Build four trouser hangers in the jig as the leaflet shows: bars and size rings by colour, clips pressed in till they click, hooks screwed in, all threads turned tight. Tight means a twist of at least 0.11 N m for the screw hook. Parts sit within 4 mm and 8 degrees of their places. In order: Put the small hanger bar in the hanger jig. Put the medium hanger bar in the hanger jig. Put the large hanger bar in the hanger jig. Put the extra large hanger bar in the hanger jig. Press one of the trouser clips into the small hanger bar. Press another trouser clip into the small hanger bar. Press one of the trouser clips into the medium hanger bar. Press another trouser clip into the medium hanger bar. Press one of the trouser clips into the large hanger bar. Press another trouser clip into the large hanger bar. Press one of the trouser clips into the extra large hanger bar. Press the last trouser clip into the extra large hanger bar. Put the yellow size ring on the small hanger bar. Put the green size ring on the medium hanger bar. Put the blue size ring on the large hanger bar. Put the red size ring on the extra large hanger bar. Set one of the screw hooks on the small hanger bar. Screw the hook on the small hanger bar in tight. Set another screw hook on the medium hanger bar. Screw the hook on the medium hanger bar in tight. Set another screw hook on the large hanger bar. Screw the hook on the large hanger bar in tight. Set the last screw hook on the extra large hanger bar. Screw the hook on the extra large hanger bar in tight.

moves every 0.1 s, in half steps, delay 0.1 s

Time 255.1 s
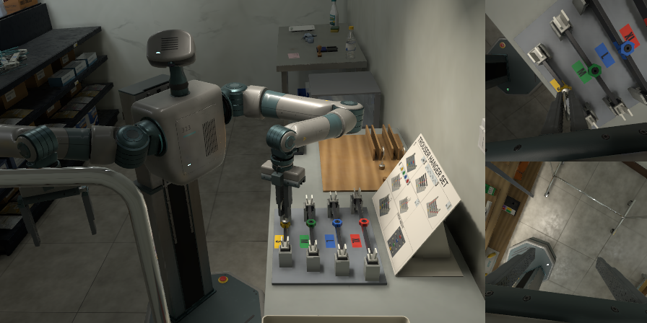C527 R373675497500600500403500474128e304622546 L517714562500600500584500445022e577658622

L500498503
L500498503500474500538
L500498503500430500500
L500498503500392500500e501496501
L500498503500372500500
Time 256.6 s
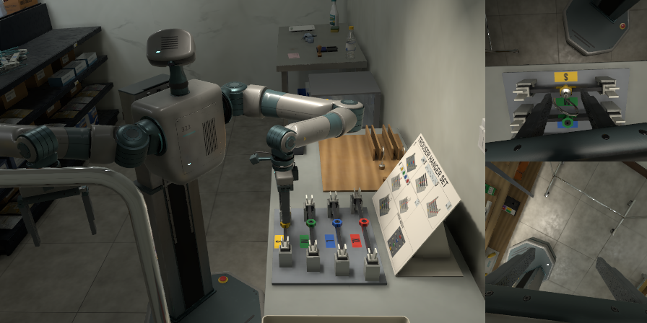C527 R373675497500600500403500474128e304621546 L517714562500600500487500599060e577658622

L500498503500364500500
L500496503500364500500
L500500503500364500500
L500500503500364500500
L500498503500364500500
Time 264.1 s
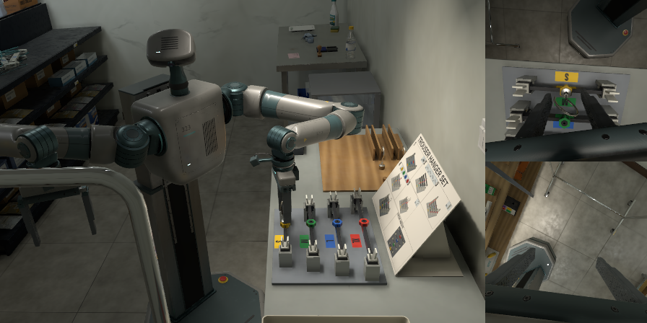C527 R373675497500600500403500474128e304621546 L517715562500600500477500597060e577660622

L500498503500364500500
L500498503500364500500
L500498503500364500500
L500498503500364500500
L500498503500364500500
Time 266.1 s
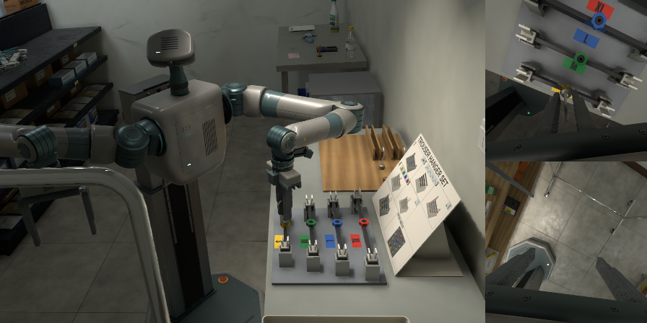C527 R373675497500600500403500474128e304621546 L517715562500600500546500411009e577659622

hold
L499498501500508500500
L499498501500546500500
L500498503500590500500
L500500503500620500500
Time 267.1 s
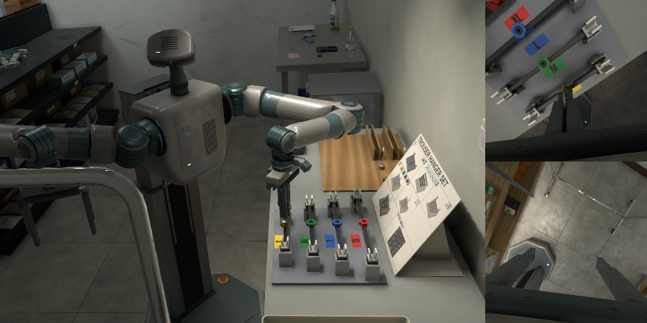C527 R373675497500600500403500474128e304621546 L517715562500600500438500421003e577659622

L500500503500636500500
L500500503500636500500
L500500503500636500500
L500500503500636500500
L500500503500636500500
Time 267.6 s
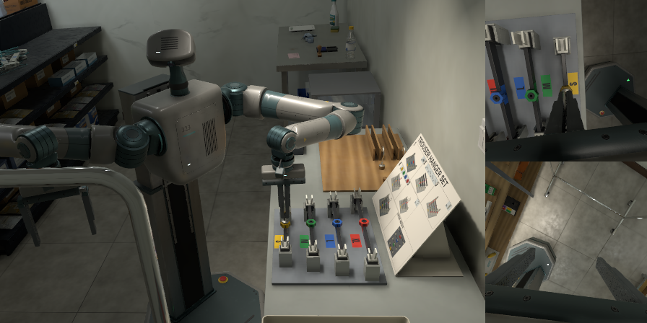C527 R373675497500600500403500474128e304621546 L517715562500600500401500512003e577660622

L500500503500636500500
L500500503500636500500e498492496
Re501498499 L500500503499636499500
L500500503499636499500
L500500503499638499500
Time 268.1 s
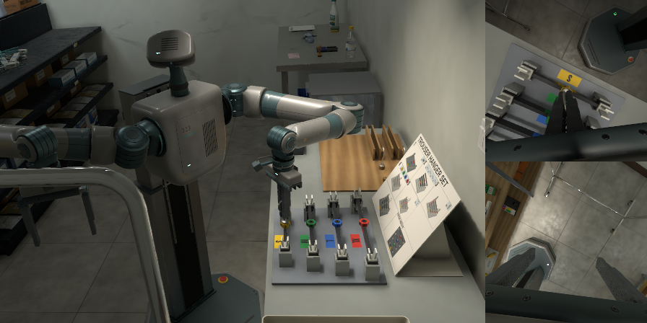C527 R373675497500600500403500474128e305622546 L517715562500600500459500591003e577659622

L500500503500638500500
L500500503500636500500
L500500503500636500500
L500500503500636500500
L500500503500636500500
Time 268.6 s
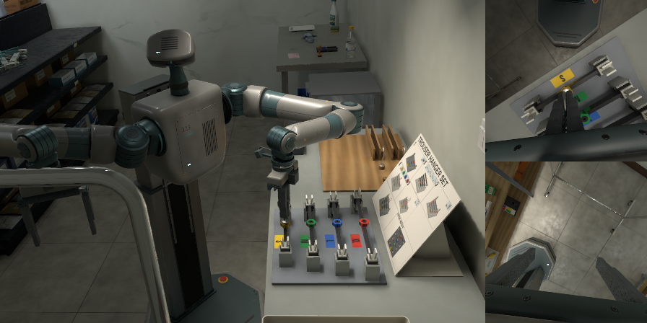C527 R373675497500600500403500474128e304621546 L517715562500600500557500582003e577659622

L500500503500636500500
L500500503500636500500
L500500503500636500500
L500500503500636500500
L500500503500630500500
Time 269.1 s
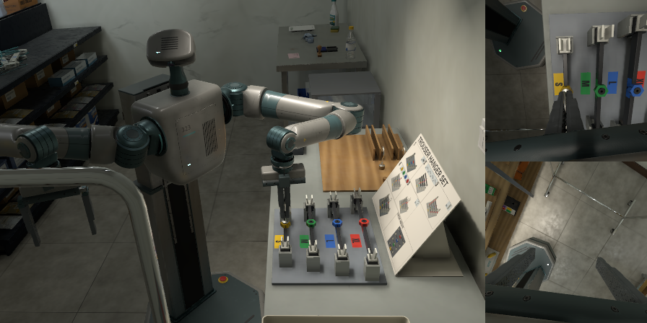C527 R373675497500600500403500474128e304621546 L517715563500600500600500493003e577659622

L499500501500592500500
hold
hold
hold
hold
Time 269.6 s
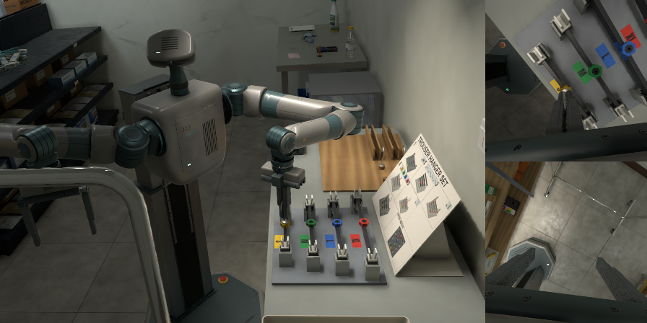C527 R373675497500600500403500474128e305621546 L517715563501600500584500446003e577660621

L500500503499500501519
hold
hold
hold
L500498503500492500538
L500498503500454500500
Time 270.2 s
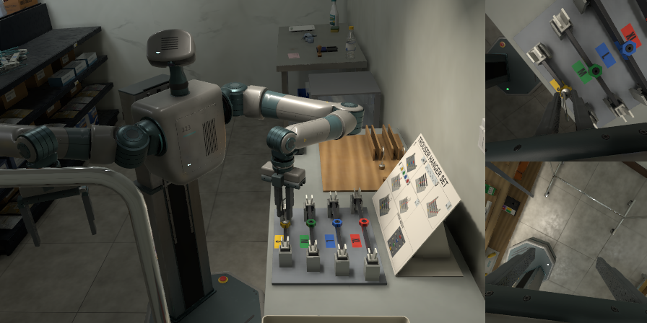C527 R373675497500600500403500474128e304621546 L517715562500600500584500446022e577660622

L500498503500412500500e500494500
L500498503500380500500
L500498503500368500500
L500500503500364500500
L500498503500364500500
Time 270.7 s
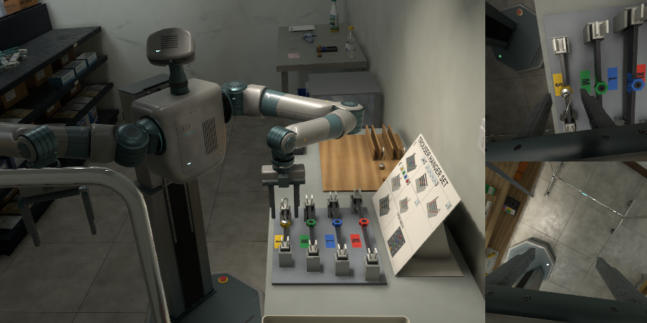C527 R373675497500600500403500474128e304620546 L517715562500600500600500505060e577659622

L500498503500364500500
L500498503500364500500
L499498501500364500500e498498496
L499498501500364500500
L500498503500364500500
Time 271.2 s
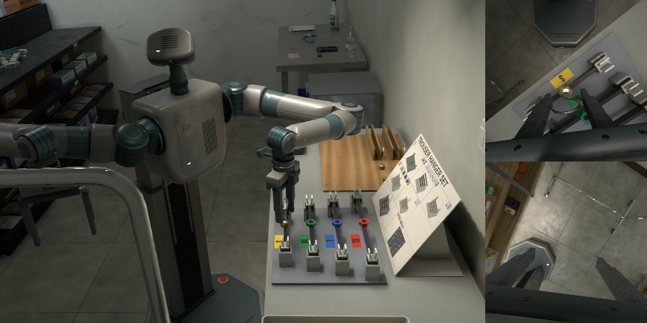C527 R373675497500600500403500474128e304620546 L517715562500600500547500588060e577660622

L500498503500364500500
L500498503500364500500
L499500504500364500500
L500498503500364500500
L500498503500364500500e498494496
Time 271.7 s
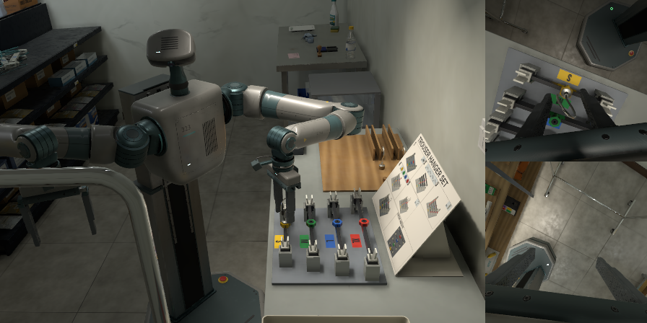C527 R373675497500600500403500474128e304621546 L517715562500600500449500586060e577660622

L500498503500364500500
L500498503501364501500
L500498503501364501500
L500498503500364500500
L499500504500364500500
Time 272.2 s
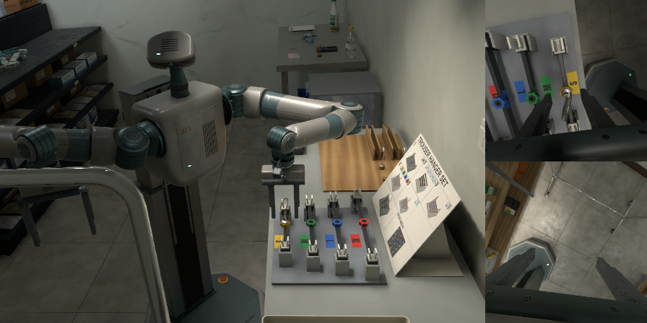C527 R373675497500600500403500474128e305622546 L517715562500600500400500500060e577659622

L499498504500364500500
L500498503500364500500
L500498503500364500500
L499498501500364500500
L499498501500364500466
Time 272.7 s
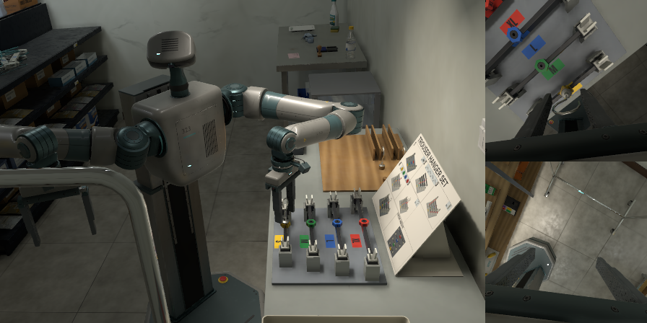C527 R373675497500600500403500474128e305622546 L517715562500600500448500414060e577659622

L500498503500364500500
L500498503500372500500
L500500503497410500500
hold
hold
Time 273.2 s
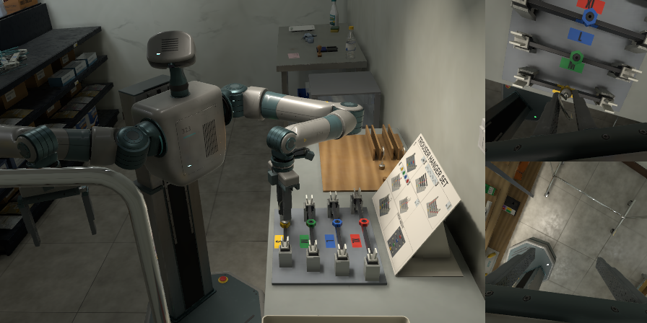C527 R373675497500600500403500474128e305622546 L517715562500600500539500408026e577660622

L500498503500496500474
hold
hold
hold
L499498501500508500500
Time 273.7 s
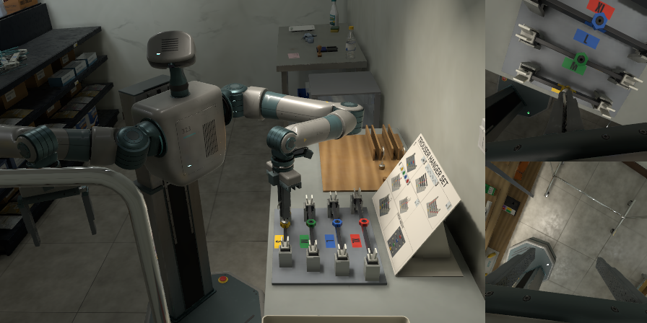C527 R373675497500600500403500474128e305622546 L517715563500600500546500411003e577660622

L499498501500546500500
L499498501500590500500
L499500501500622500500
L500500503500632500500
L500500503500634500500
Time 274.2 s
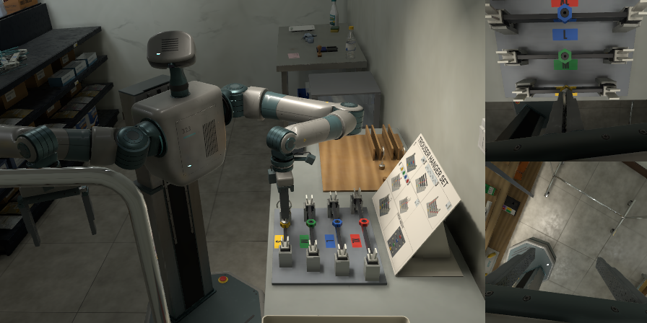C527 R373675497500600500403500474128e305622546 L517715562500600500494500400003e577660622

L500498503500636500500
L500498503500636500500e499496499
L500498503500636500500
L500498503500636500500
L499500504500636500500
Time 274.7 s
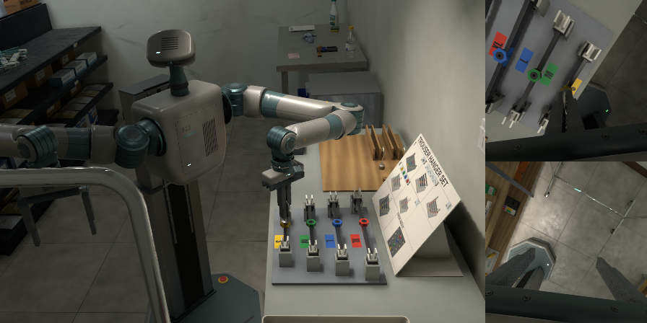C527 R373675497500600500403500474128e304621546 L517715562500600500412500453003e577660622

L500500503500636500500
L500500503500636500500
L500498503500636500500
L500498503500636500500
L500500503500636500500
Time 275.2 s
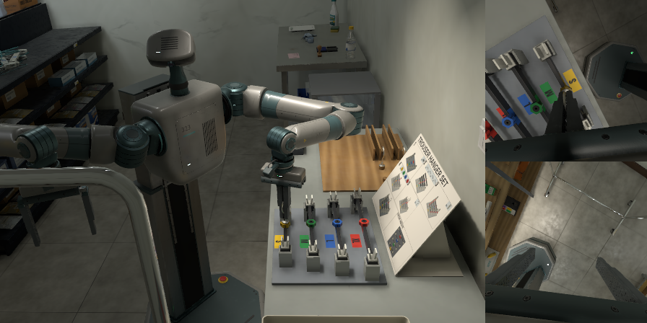C527 R373675497500600500403500474128e304621546 L517715562500600500414500551003e577660622

L500500503500636500500e501496501
L500500503500638500500
L500500503500638500500
L500500503500636500500
L501500501500636500500
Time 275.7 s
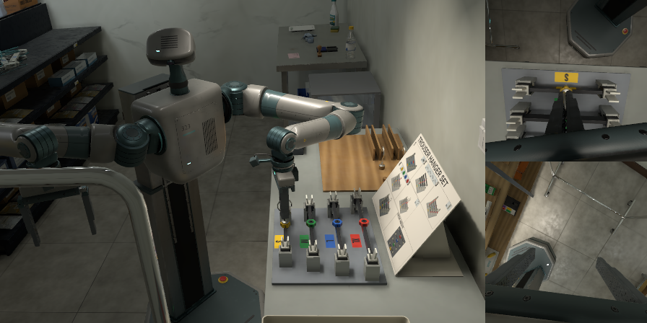C527 R373675497500600500403500474128e304620546 L517715563500600500500500600003e577659622

L501500501500636500500
L501500501500636500500
L501500501500636500500
L501500501500636500500
L501500501500636500500
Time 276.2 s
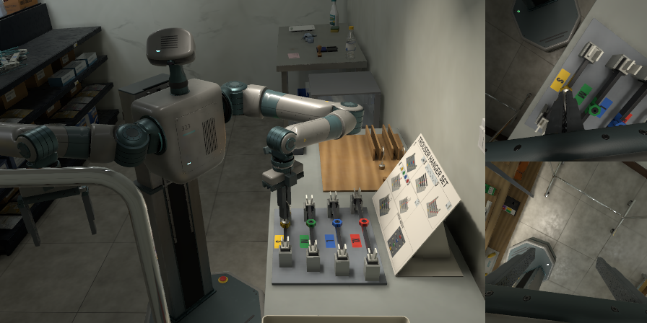C527 R373675497500600500403500474128e304620546 L517715563500600500585500552003e577660622

L499500501500636500500
L499500501500636500500
L499500501500628500500
L499500501500592500500
hold
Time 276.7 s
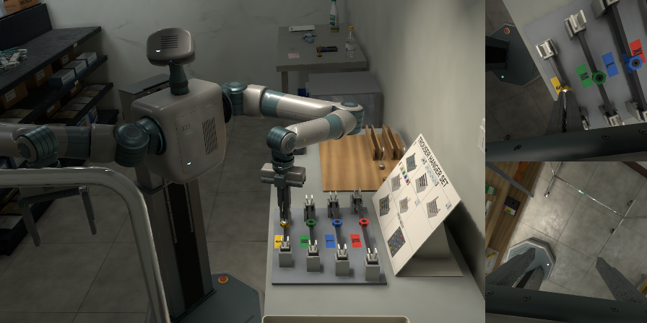C527 R373675497500600500403500474128e304620546 L517715563500600500590500457003e577660622

hold
hold
hold
L499500501500500500519
hold
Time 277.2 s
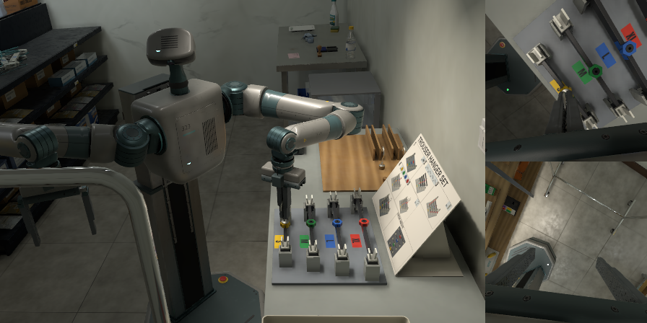C527 R373675497500600500403500474128e304620546 L517716563500600500584500445003e577660622

hold
L500498503
L500498503500492500538
L500498503500458500500
L500498503500418500500
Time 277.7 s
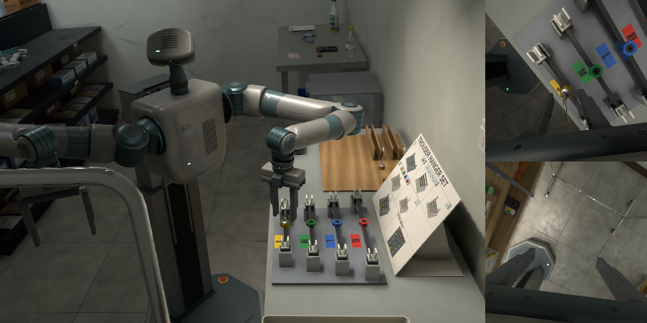C527 R373675497500600500403500474128e304620546 L517716562500600500585500448060e577660622

L500498503500390500500e501496501
Re501506496 L500498503500380500500
L500498503500378500500
L500498503500376500500
L500496503500376500500
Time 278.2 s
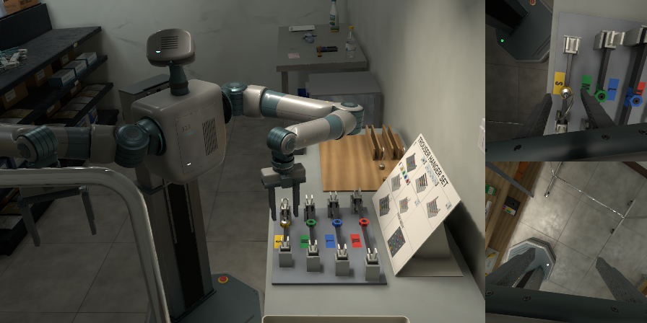C527 R373675497500600500403500474128e304621546 L517716562500600500596500527060e577660622

L500498503500376500500
L500498503500376500500
L500498503500376500500e500496500
L500498503500378500500
L500500503500378500466
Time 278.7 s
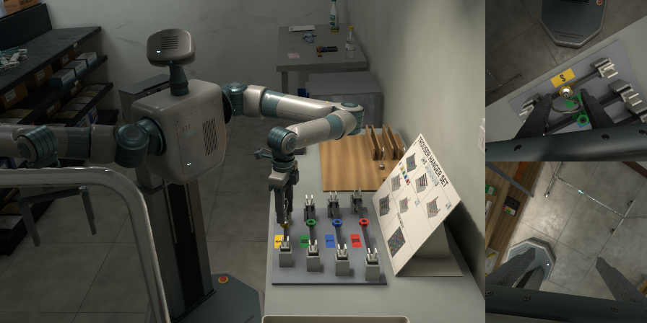C527 R373675497500600500403500474128e304621546 L517715562500600500535500594060e577660622

L499500504500376500500
L500498503500382500500
L499498501500418500472
L499498501500458500500
hold
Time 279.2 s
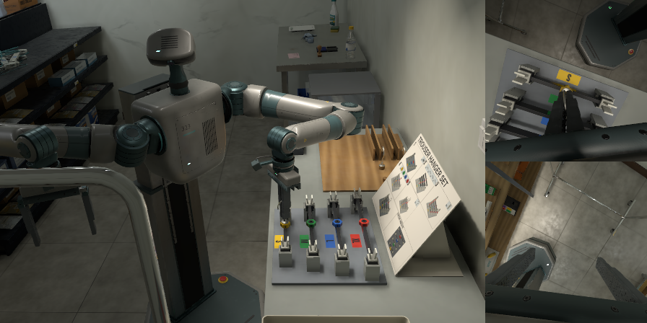C527 R373675497500600500403500474128e304621546 L517715563500600500457500590003e577660622

hold
L499500501500508500500
L499500501500546500500
L499500501500588500500
L499500501500618500500
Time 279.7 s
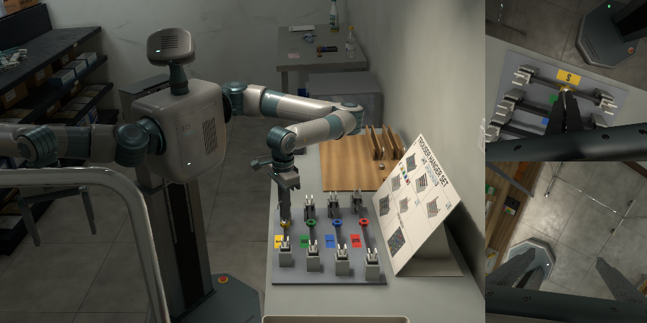C527 R373675497500600500403500474128e304621546 L517715563500600500468500595003e577660622

L499500501500630500500
L500500503500634500500
L500500503500634500500
L500500503500634500500
L500500503500634500500
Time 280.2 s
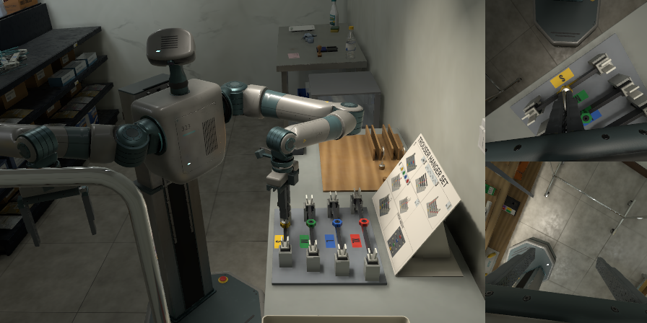C527 R373675497500600500403500474128e304621546 L517716562500600500560500580003e577660622

L500500503500634500500
L500500503499630501500
L500500503499604501500
L500500503500574500500
L500500503500542500500
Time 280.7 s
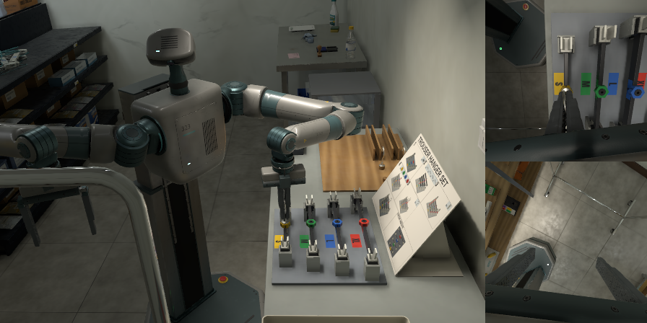C527 R373675497500600500403500474128e304621546 L517716562500600500600500501003e577660622

hold
hold
hold
hold
L500500503499502499521
hold
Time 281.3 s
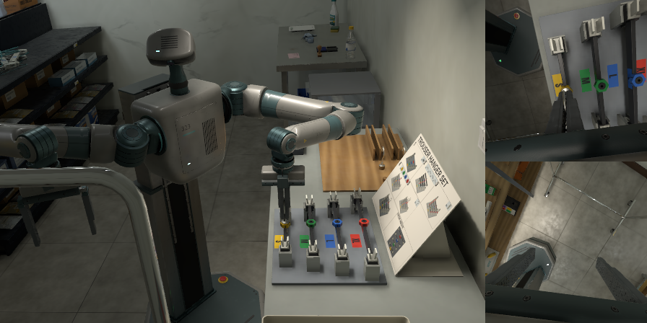C527 R373675497500600500403500474128e304621546 L517716562500600500599500489003e577660622

hold
hold
L499490504
L499474504
L500446503
Re503500497 L500416503e500422497
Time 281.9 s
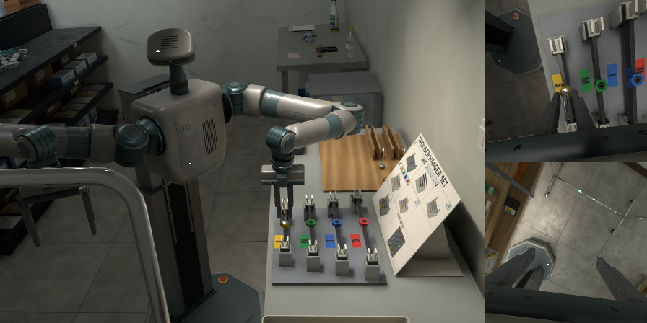C527 R373675497500600500403500474128e304621546 L517714562500600500599500488024e577659622

L505404507500494500500e503398508
L514412515500484500500e507406522
L527436527501472501500
L541460539501464501500
L552480546501458501500
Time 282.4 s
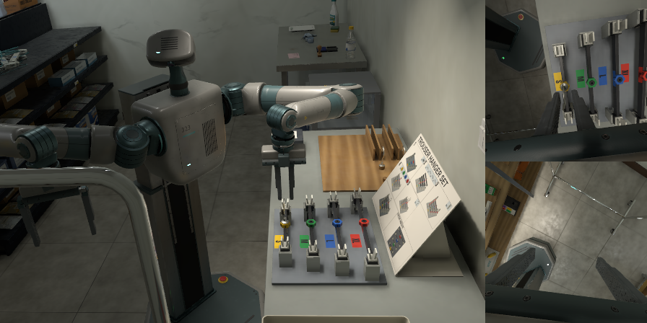C527 R372675497500600500403500474128e305621546 L519697564501600500600499496024e578642625

L557492550500454500500
L557498550500454500500
L557500550500454500500
L557504550500454500500
L558506552500454500500
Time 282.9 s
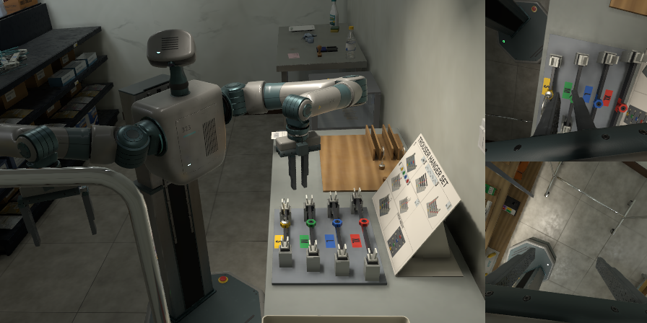C527 R373675497500600500403500474128e305621546 L531695574500600500596500529024e583641640

L558506552500454500500
L558506552500454500500
L558504552501454499500e512498574
L557504550501454499500
L557504550501454499500
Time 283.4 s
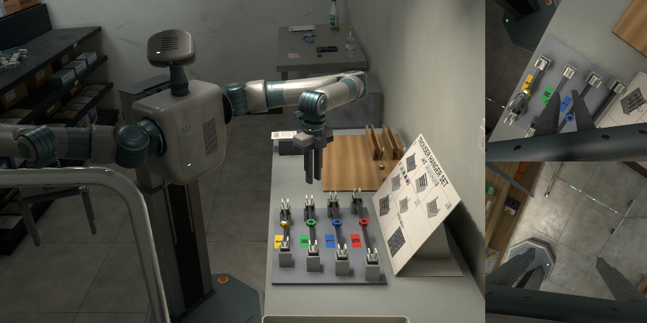C527 R373675497500600500403500474128e304621546 L544697585500600500580500560024e587643657

L557506550500454500500
L558506552500454500500
L558506552500452500500
L558506552500452500500
L557506550500454500500
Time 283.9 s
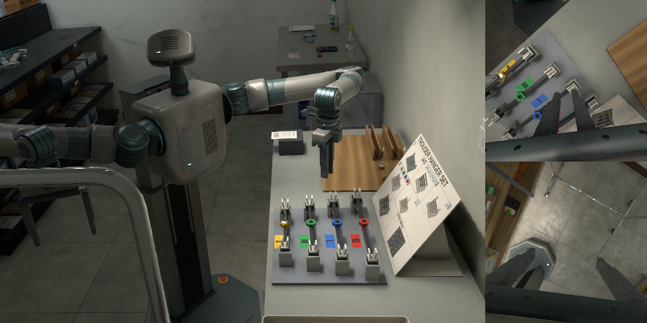C527 R373675497500600500403500474128e304621546 L557698595500600500554500584024e588644673

L557506550501454499500
L557506550501454499500
L557504550501454499500e491498561
L557504550500454500500
L557504550500454500500
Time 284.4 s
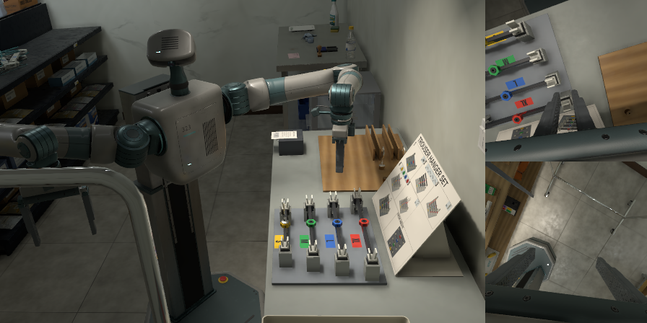C527 R373675497500600500403500474128e305621546 L569700606500600500521500598024e587646687

L557506550500454500500
L558506552500454497500
L558506552500454497500
L557506550501454499500
L557506550500454500500
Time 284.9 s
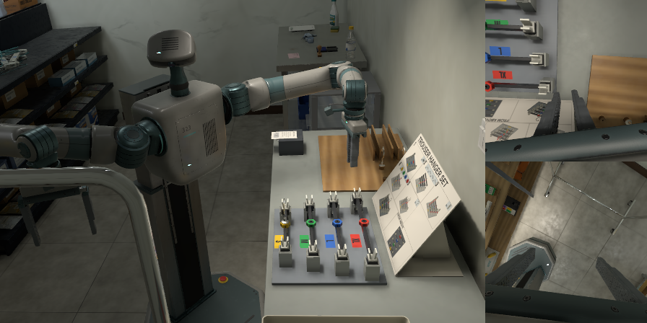C527 R373675497500600500403500474128e305621546 L582701616500600500486500599024e584647700

L557506550500454500500
L557504550500454500500
L557504550500454500500
L558504549501454499500e488500532
L558506549501454499500e489500528
